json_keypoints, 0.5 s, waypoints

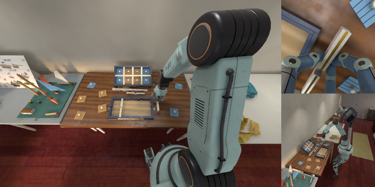R 406 -38 75, 3 4 -100, -27 -96 -5, 8, tips 0 -15 147, 6 9 144, -5 9 143. Base. Camera 43 193 713, 56 -14 -82, -24 -97 0
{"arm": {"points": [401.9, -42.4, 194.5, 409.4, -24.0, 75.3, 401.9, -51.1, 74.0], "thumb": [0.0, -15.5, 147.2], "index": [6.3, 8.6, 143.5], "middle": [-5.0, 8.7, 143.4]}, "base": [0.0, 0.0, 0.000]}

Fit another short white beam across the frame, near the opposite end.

{"arm": {"points": [398.2, 66.8, 190.1, 406.2, 84.2, 71.2, 401.1, 64.9, 69.7], "thumb": [0.0, 1.6, 138.2], "index": [-4.2, -2.4, 135.0], "middle": [4.6, -2.3, 135.5]}}
